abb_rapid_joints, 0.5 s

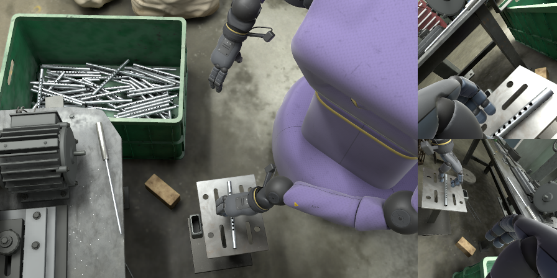R joints -53 29 26 144 24 -37 16, 275 -369 481, -8 0 -100, 100 0 -8, 83, tips 17 -11 104, 26 92 107, 7 92 107. L joints 68 -8 -97 57 16 -38 49, 525 -146 331, 1 1 -100, -68 74 0, 29, tips 17 -18 105, 26 -62 107, 7 -62 107. Torso joints 25. Camera 924 53 1730, -34 -25 -91, -62 78 2
T_ROB_R: MoveAbsJ [-52.8,28.9,25.7,144.0,24.0,-36.9,16.0], vmax, fine, tool0;
T_ROB_R: g_MoveTo 82.6;
T_ROB_R: Set_thumb [16.7,-10.8,104.2];
T_ROB_R: Set_index [26.3,91.8,106.6];
T_ROB_R: Set_middle [7.2,91.8,106.6];
T_ROB_L: MoveAbsJ [68.0,-7.7,-97.0,57.1,16.5,-38.0,48.6], vmax, fine, tool0;
T_ROB_L: g_MoveTo 29.0;
T_ROB_L: Set_thumb [16.8,-17.6,105.5];
T_ROB_L: Set_index [26.3,-62.2,106.7];
T_ROB_L: Set_middle [7.2,-62.2,106.7];
Set_torso [25.4];

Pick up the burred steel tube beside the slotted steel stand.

T_ROB_L: MoveAbsJ [64.3,-9.8,-94.6,49.9,14.0,-33.4,45.8], vmax, fine, tool0;
T_ROB_L: g_MoveTo 19.5;
T_ROB_L: Set_thumb [16.4,-20.2,105.5];
T_ROB_L: Set_index [26.3,-60.4,106.8];
T_ROB_L: Set_middle [7.2,-60.4,106.8];
